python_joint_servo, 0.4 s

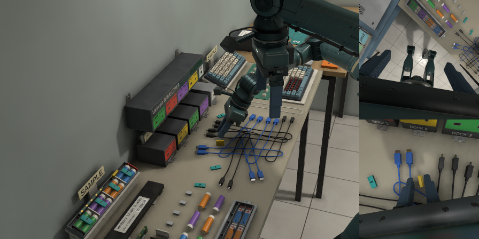R joints 65 79 -79 109 62 -56 42, 492 -402 56, 50 -3 -87, -6 -100 0, 22. L joints 148 10 -126 59 -32 105 -142, 454 102 466, 0 0 -100, 0 -100 0, 110. Torso joints 328. Base. Camera 650 893 915, -1 -85 -52, -100 6 -7
right.servo_j([1.143, 1.371, -1.370, 1.900, 1.074, -0.975, 0.733])
right.gripper.move(0.022)
left.servo_j([2.584, 0.180, -2.200, 1.034, -0.566, 1.838, -2.480])
left.gripper.move(0.110)
torso.move(0.328)
base.move(0.000, 0.000, 0.000)

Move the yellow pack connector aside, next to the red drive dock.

right.servo_j([1.078, 1.339, -1.397, 1.849, 1.012, -0.886, 0.759])
